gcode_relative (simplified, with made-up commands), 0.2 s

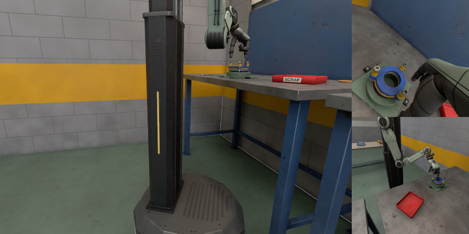R 225 498 1008, 0 0 -100, 81 58 0, 67, tips 19 -4 149, 19 113 150, 8 52 89, -13 48 79. Base. Camera 141 -896 942, -23 94 -26, 97 24 1

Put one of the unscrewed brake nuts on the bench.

G91 G1 X3.1 Y0.5 Z3.5 A0.1 B0.0 C-4.8 S53.0
M100 (thumb) 0.2 6.9 0.3
M100 (index) -0.4 -7.1 0.4
